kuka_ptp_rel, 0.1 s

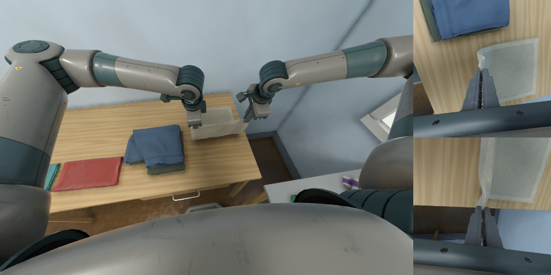R joints 102 53 -115 131 -107 72 -8, 511 -261 1023, 21 0 -98, 98 -2 21, 4. L joints 91 15 -98 118 76 -86 14, 504 -19 1035, 21 -1 -98, 98 -2 21, 3. Torso joints 812. Base. Head -9 57. Camera 125 -12 1523, 53 -8 -84, -15 -99 0

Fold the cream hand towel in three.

R: PTP_REL {A1 -0.64, A2 0.37, A3 -0.07, A4 0.41, A5 0.82, A6 -0.16, A7 -0.18}
R: GRIP(1.6)
L: PTP_REL {A1 -0.73, A2 -0.26, A3 -0.07, A4 0.21, A5 0.72, A6 0.04, A7 0.29}
L: GRIP(5.8)
